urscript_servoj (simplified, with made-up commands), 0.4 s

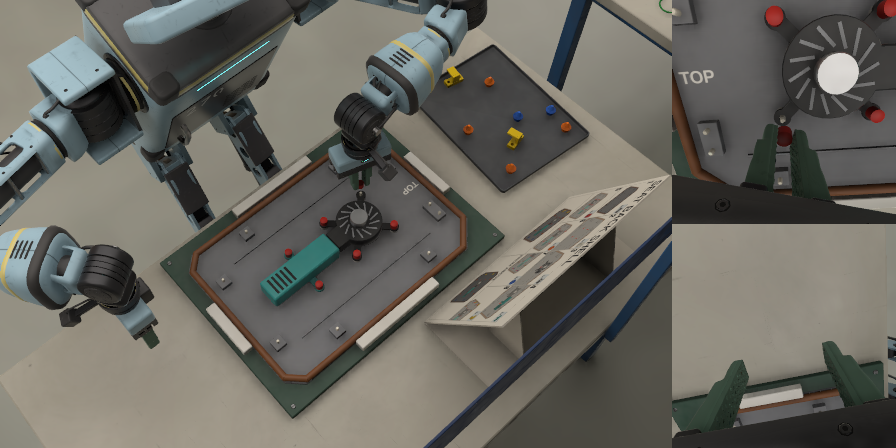R joints 122 83 -87 119 -84 98 -53, 393 -422 136, 0 0 -100, -100 2 0, 70. L joints 124 30 -101 118 94 -80 69, 409 90 72, 0 0 -100, -31 -95 0, 14. Torso joints 417. Base. Camera 1037 -492 1438, -38 31 -87, 67 74 -3
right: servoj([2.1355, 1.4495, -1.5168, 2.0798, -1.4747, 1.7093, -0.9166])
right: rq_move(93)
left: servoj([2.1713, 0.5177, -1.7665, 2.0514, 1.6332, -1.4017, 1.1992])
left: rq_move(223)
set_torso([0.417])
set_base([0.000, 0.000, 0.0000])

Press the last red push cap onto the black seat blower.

right: servoj([2.1363, 1.4498, -1.5159, 2.0796, -1.4739, 1.7101, -0.9166])
left: servoj([2.1638, 0.5166, -1.7947, 2.0514, 1.6124, -1.3764, 1.1995])
left: rq_move(254)
set_base([0.000, 0.000, -0.0001])
